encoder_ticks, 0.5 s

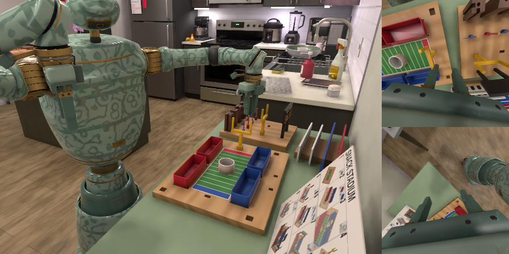R joints 122 56 -82 109 -125 142 107, 429 -272 346, 1 0 -100, -97 26 -1, 71. L joints 99 69 -83 96 130 -117 57, 488 416 186, 0 -1 -100, 17 99 -1, 33. Torso joints 285. Base. Camera 993 -480 566, -62 67 -41, 73 68 0
3435,2684,1119,3286,631,3669,3264,71,3172,2833,1099,3142,3528,713,2694,33,285,0,0,2048

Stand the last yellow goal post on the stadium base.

3436,2684,1119,3286,631,3669,3264,71,3121,2868,1181,3031,3528,663,2170,33,285,0,0,2048
